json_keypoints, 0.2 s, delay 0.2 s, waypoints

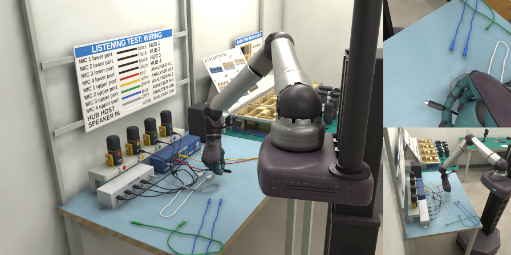R 332 -296 37, -20 -26 -94, 10 95 -29, 0, tips 17 37 106, 19 52 108, 7 45 63, -10 42 57, -22 41 51. Base. Camera 62 1009 729, 26 -90 -35, -96 -27 -4
{"arm": {"points": [355.5, -264.9, 150.7, 330.9, -306.0, 40.2, 332.8, -286.9, 34.5], "thumb": [17.3, 37.2, 106.2], "index": [19.0, 52.1, 107.9], "middle": [6.9, 44.5, 63.1], "ring": [-10.3, 41.7, 56.6], "little": [-21.6, 41.1, 51.2]}, "base": [0.0, 0.0, 0.000]}

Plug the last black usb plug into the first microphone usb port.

{"arm": {"points": [356.2, -265.5, 151.7, 331.5, -306.6, 41.2, 333.5, -287.5, 35.5], "thumb": [18.1, 43.7, 102.5], "index": [20.2, 45.8, 103.9], "ring": [-10.2, 43.5, 55.6], "little": [-21.6, 42.0, 51.2]}, "base": [0.0, 0.3, 0.000]}
